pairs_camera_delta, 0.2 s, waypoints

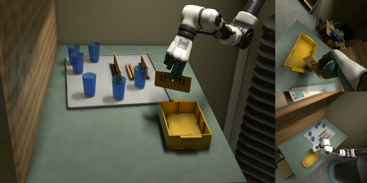R 128 -52 1307, -30 82 49, -21 44 -87, 0, tips 16 38 124, 24 55 125, 6 52 125, -10 43 56, -22 42 51. Base. Camera 756, 4 -87 -50

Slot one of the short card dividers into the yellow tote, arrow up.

position x=+24 y=+33 z=-39 rotation rx=+0.2 ry=-8.8 rz=-4.7 thumb thumb_x=+1 thumb_y=+7 thumb_z=-2 index index_x=-1 index_y=-5 index_z=-2 middle middle_x=+0 middle_y=-5 middle_z=-2 ring ring_x=+0 ring_y=+0 ring_z=+0 little little_x=+1 little_y=-1 little_z=+1 | base forward=+0 left=+0 turn_left=+0.0
